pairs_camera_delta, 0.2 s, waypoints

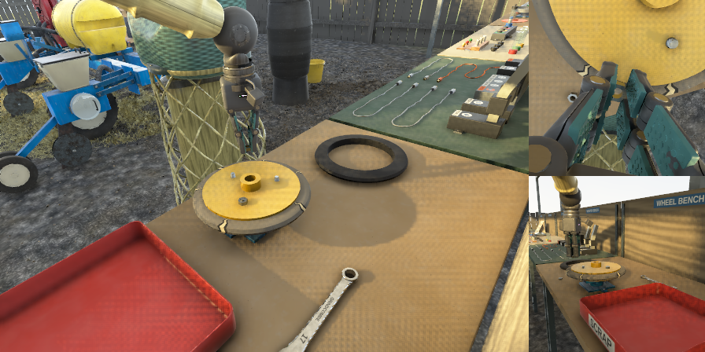R -40 -80 702, 7 83 55, -98 15 -11, 12. Base. Camera 462, -7 -83 -55

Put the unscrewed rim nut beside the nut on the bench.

position x=+23 y=-25 z=+36 rotation rx=+1.3 ry=+15.8 rz=+10.5 grip=-12 | base forward=+0 left=+0 turn_left=+0.0
